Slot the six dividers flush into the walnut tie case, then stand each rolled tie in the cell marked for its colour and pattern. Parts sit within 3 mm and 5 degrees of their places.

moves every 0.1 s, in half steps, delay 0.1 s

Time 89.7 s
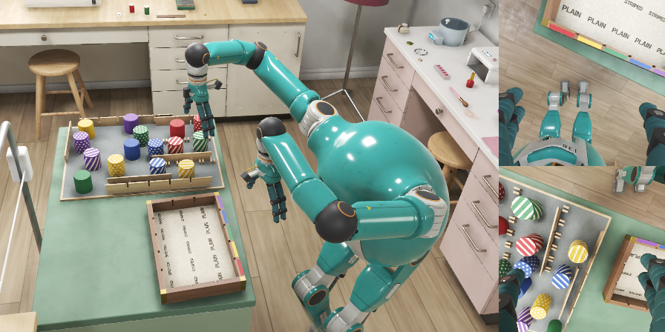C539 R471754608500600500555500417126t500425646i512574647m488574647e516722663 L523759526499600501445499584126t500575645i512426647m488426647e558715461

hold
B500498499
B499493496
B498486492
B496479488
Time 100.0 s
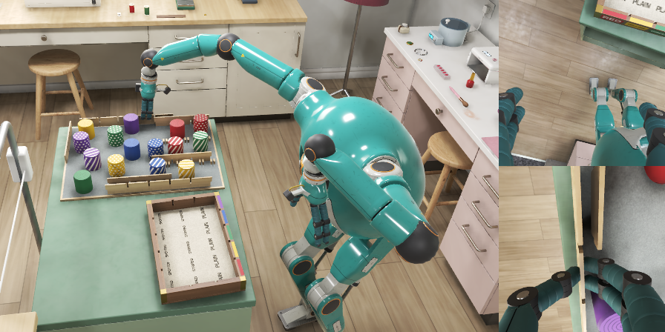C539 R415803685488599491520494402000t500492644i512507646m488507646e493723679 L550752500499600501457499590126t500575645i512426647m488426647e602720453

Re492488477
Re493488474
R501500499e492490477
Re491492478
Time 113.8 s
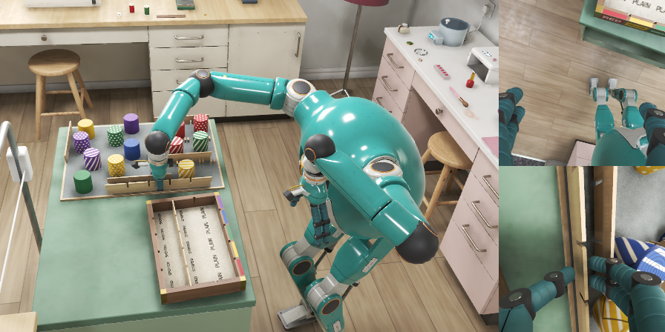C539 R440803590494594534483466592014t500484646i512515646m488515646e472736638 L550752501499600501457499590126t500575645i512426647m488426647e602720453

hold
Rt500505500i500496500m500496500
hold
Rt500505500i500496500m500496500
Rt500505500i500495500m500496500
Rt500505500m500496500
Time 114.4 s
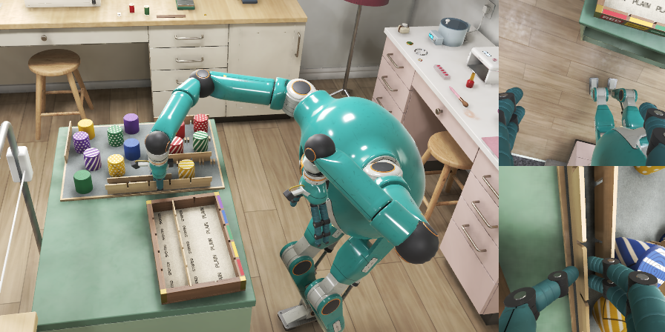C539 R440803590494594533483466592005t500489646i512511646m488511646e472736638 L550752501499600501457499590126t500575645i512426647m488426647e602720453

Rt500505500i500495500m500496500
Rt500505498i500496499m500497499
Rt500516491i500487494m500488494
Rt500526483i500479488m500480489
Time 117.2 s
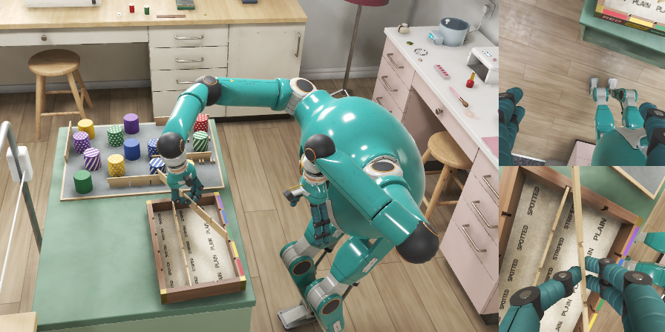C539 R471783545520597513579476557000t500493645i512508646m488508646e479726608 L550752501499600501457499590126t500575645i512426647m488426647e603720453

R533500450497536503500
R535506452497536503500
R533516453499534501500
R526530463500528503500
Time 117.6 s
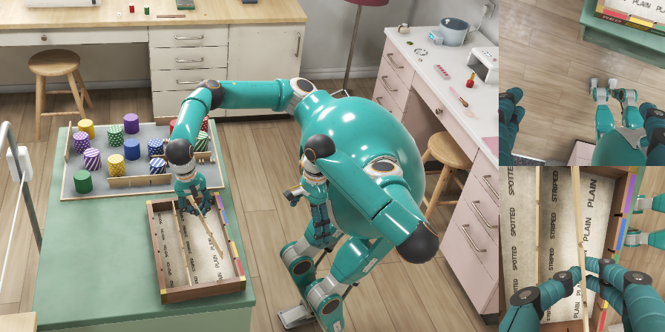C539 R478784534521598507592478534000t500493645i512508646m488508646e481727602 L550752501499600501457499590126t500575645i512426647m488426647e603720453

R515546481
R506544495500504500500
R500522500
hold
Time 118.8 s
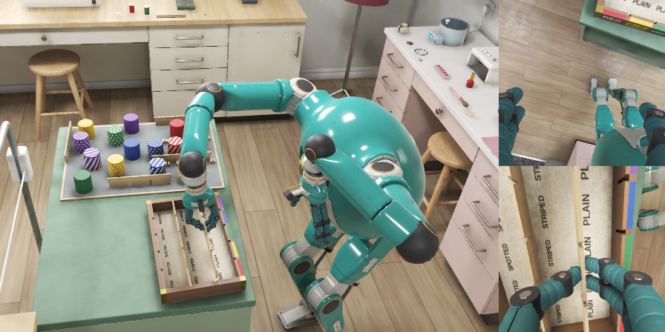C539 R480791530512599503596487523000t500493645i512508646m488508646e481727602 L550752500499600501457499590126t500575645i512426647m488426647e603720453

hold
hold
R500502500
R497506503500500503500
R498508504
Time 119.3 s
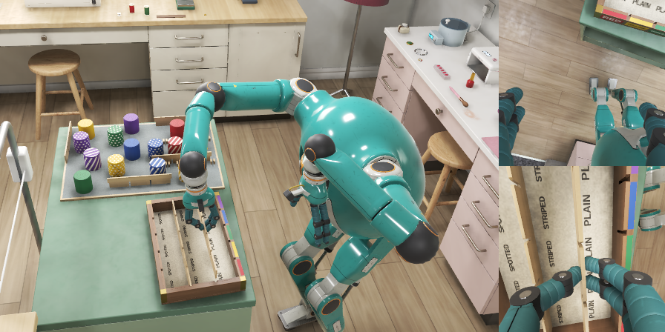C539 R480792530512599503597488523000t500493645i512508646m488508646e481727602 L550752500499600501457499590126t500575645i512426647m488426647e603720453

R498510504
R499510501
R500510500
R501510499t500527483i500477487
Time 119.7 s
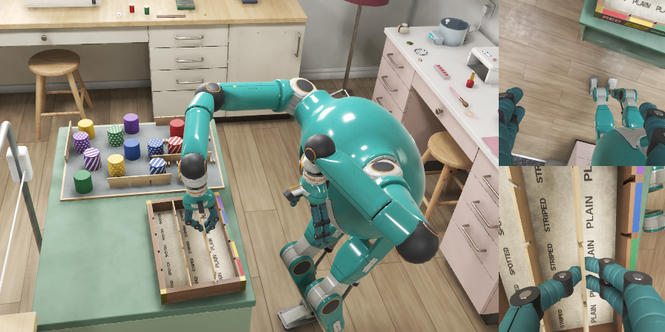C539 R480794531511599503597489523000t500493645i512508646m488508646e481728603 L550752501499600501457499590126t500575645i512426647m488426647e603720453

R501512499
R500510500
R500510500
R500510500
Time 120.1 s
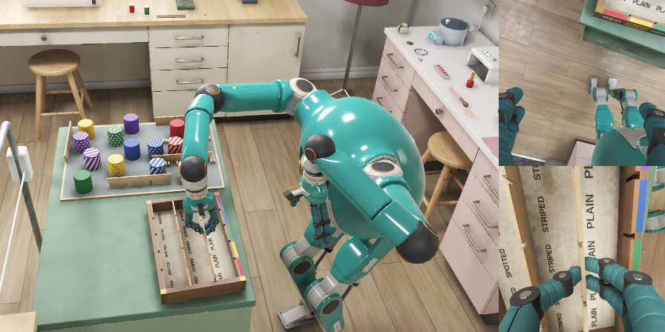C539 R480796531511599503597488523000t500493645i512508646m488508646e480729603 L550752501499600501457499590126t500575645i512426647m488426647e603720453

R500512500
R500510500503500500500
R500510500
R500510497504500502500
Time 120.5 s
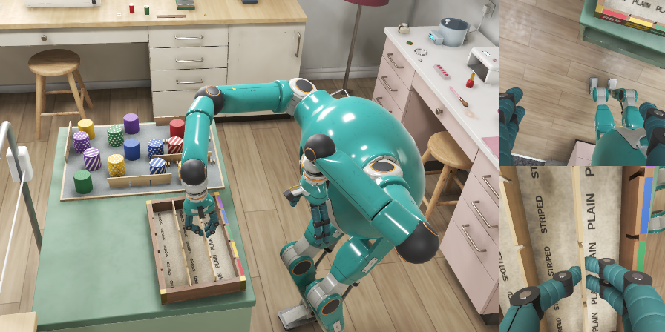C539 R480799531511599504597488523000t500493645i512508646m488508646e481730602 L550752501499600501457499590126t500575645i512426647m488426647e603720453

R500508494
R502504493
R502504496497500500500
R501506499
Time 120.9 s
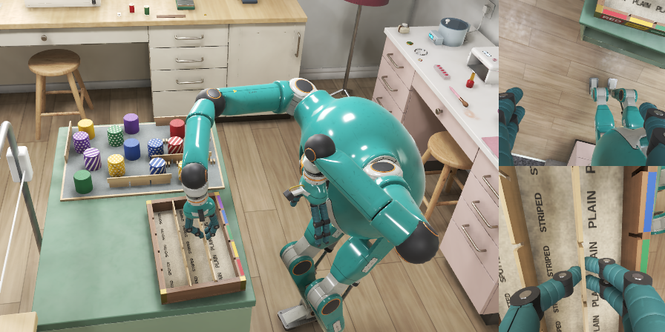C539 R480800530511599505597489523000t500493645i512508646m488508646e481731600 L550752501499600501457499590126t500575645i512426647m488426647e602720453

R500508500497500500500
R499510501
R499510501
R499512501
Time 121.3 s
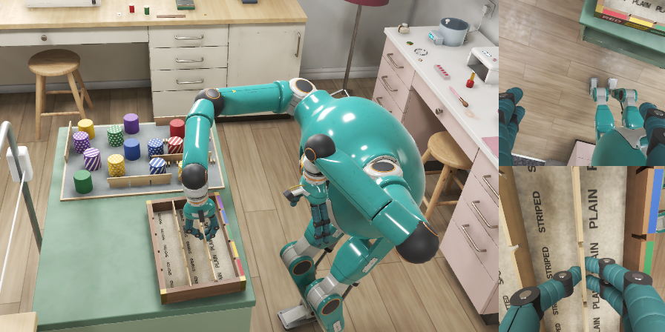C539 R480802530511599504597489523000t500493645i512508646m488508646e481732601 L550752501499600501457499590126t500575645i512426647m488426647e603720453

R500512500499500499500
R500510500
R500506500
hold
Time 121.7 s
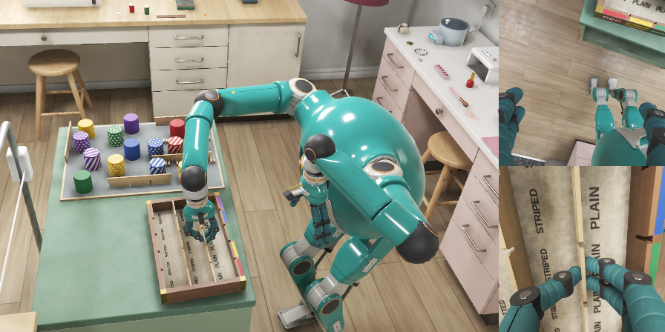C539 R480804530511599503597488523000t500492645i512509646m488509646e480733601 L550752501499600501457499590126t500575645i512426647m488426647e603720453

hold
Rt500517491i500485493m500486493
Rt500503499i500497499m500497499
Rt500499500i500501500m500501500
Rt500498500i500502500m500502500
Rt500497500i500503500m500503500
Rt500494500i500505500m500505500
Rt500494500i500505500m500505500
R500500500i500503500m500503500
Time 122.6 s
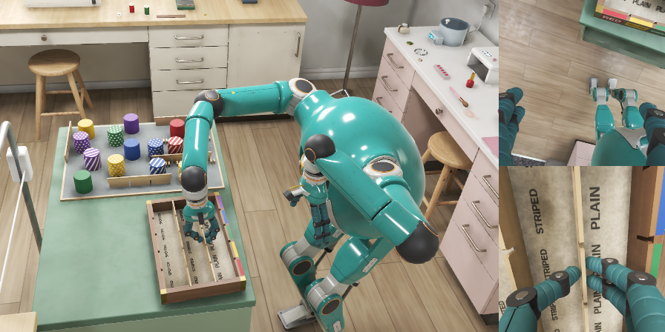C539 R480804530511599503597488523008t500487645i512513646m488513646e480733601 L550752500499600501457499590126t500575645i512426647m488426647e603720453

hold
hold
R500488500
R500460500
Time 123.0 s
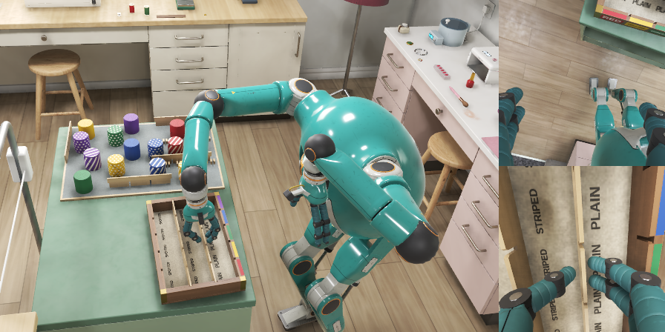C539 R480803530511599503597488523013t500484645i512515646m488515646e480733601 L550752501499600501457499590126t500575645i512426647m488426647e603720453

R498432504
R495418513500496500500
R487426533500490500500
R479456566500480500500
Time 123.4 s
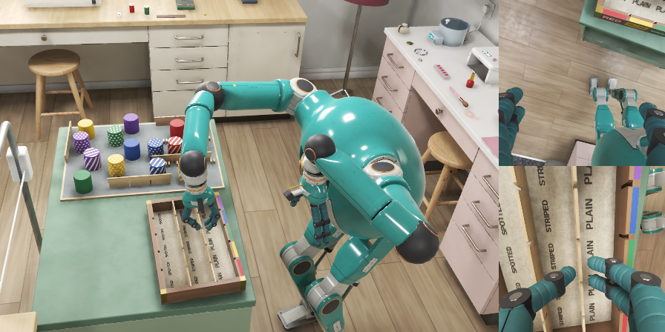C539 R479788534511599503596489526013t500484645i512515646m488515646e480725606 L550752500499600501457499590126t500575645i512426647m488426647e603720453

R469486591499474501500
R466500602499472501500
R466500602500470500500
R466500602501470501500e491492590
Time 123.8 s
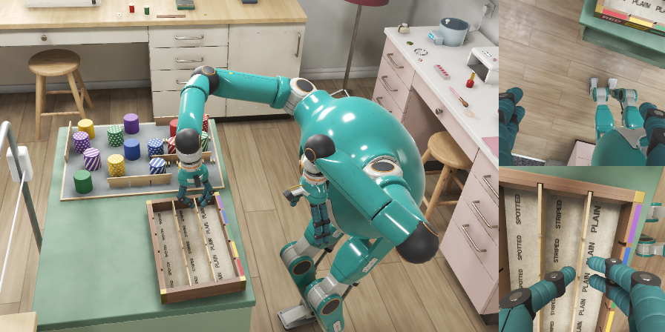C539 R472786554509599504588490546013t500484645i512515646m488515646e475723626 L550752501499600501457499590126t500575645i512426647m488426647e603720453

R465502600501470501500e496492588
R466502602500470500500
R466502602500470500500
R466502602501472501500
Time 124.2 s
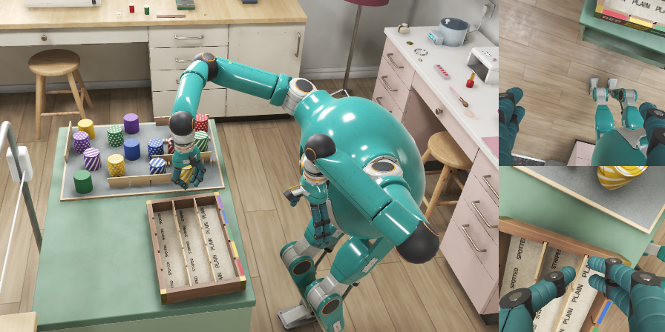C539 R465786577507600506576491564013t500484645i512515646m488515646e475723646 L550752501499600501457499590126t500575645i512426647m488426647e603720453

R465500600501472501500
R466500599500470500500
R466502602500470500500
R466502602500470500500e532496579
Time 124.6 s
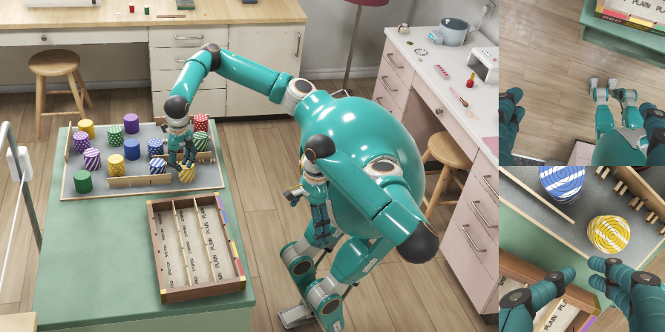C539 R458787598505600507560491579013t500484645i512515646m488515646e480724664 L550752501499600501457499590126t500575645i512426647m488426647e603720453

R466500602501470501500
R466500599501470501500
R468502601500472500500
R466502602500472500500
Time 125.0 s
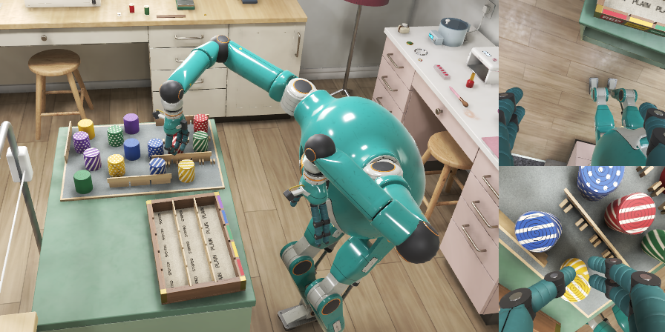C539 R451787621504600508542492591013t500484645i512515646m488515646e488724679 L550752500499600501457499590126t500575645i512426647m488426647e603720453

R466500602500470500500
R466500602500470500500
R466502599499470501500
R465502600499470501500
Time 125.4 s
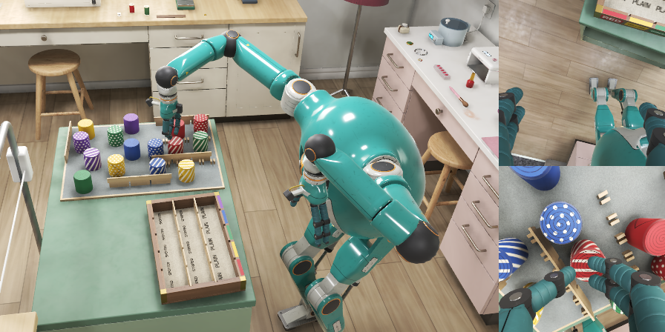C539 R444787643502600507521493598013t500484645i512515646m488515646e496724690 L550752501499600501457499590126t500575645i512426647m488426647e603720453

R466500602500470500500
R466500602500470500500
R466502602501470501500
R466502599501470501500
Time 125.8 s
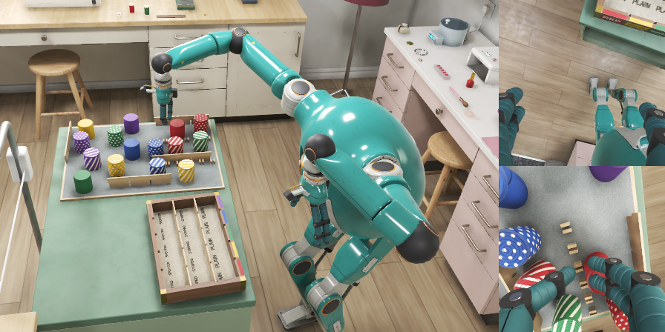C539 R437787665500600507499493600013t500484645i512515646m488515646e502724696 L550752501499600501457499590126t500575645i512426647m488426647e603720453

R468502592500472500500
R474500578499476501500
R482500557500482500500
R492500529
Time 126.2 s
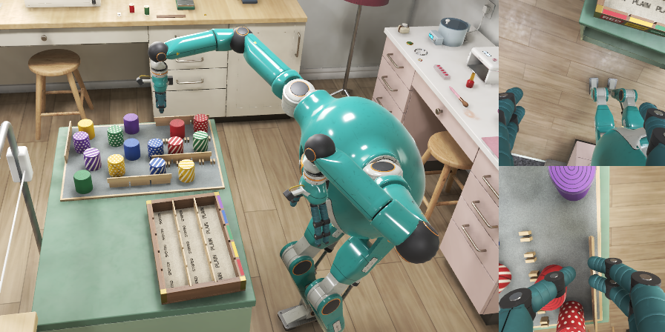C539 R431787682499600506482494598013t500484645i512515646m488515646e504725697 L550752501499600501457499590126t500575645i512426647m488426647e603720453

hold
hold
R500524506501502501500
R500548511499504501500
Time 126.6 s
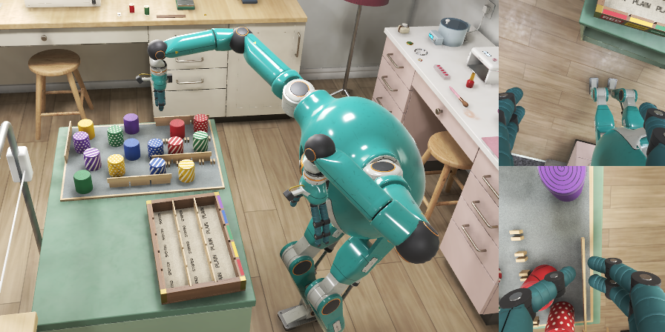C539 R431789683499600507481493598013t500484645i512515646m488515646e504725697 L550752500499600501457499590126t500575645i512426647m488426647e603720453

R501558510
R500552506
R500544500
R500534500
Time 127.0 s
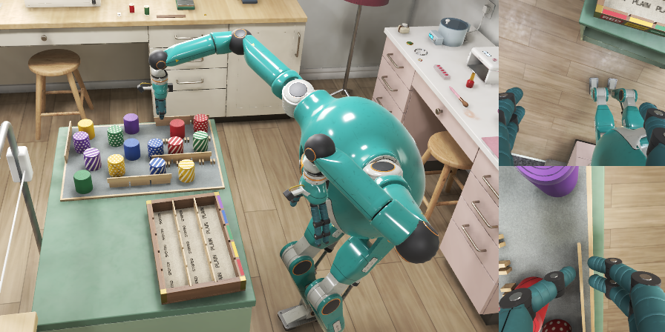C539 R431801685499600506482494598013t500484645i512515646m488515646e503727697 L550752501499600501457499590126t500575645i512426647m488426647e603720453

R499520499
hold
R500500500
hold
Rt500504500i500496500m500497500
Ri500495500m500496500
